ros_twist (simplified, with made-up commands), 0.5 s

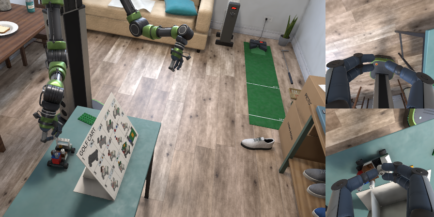R 487 -627 118, -3 10 -100, -20 98 10, 6, tips 0 -12 129, 12 12 130, -12 11 130. L 658 150 206, 0 0 -100, 5 -100 0, 20, tips 0 19 129, 12 -18 131, -12 -18 131. Base. Camera 1363 -1161 1142, -38 66 -64, 82 57 10

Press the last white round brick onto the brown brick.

right_twist: {linear: {x: 0.039, y: -0.045, z: -0.039}, angular: {x: 0.00, y: 0.00, z: -0.04}}
right_gripper: {position: 0.000}
right_thumb: {thumb_x: 0.000, thumb_y: 0.000, thumb_z: 0.000}
right_index: {index_x: 0.000, index_y: 0.000, index_z: 0.000}
right_middle: {middle_x: 0.000, middle_y: 0.000, middle_z: 0.000}
left_twist: {linear: {x: -0.001, y: 0.000, z: 0.000}, angular: {x: 0.00, y: 0.00, z: 0.00}}
left_gripper: {position: 0.021}
left_thumb: {thumb_x: 0.000, thumb_y: 0.000, thumb_z: 0.000}
left_index: {index_x: 0.000, index_y: 0.000, index_z: 0.000}
left_middle: {middle_x: 0.000, middle_y: 0.000, middle_z: 0.000}
cmd_vel: {linear: {x: 0.000, y: 0.000}, angular: {z: 0.000}}
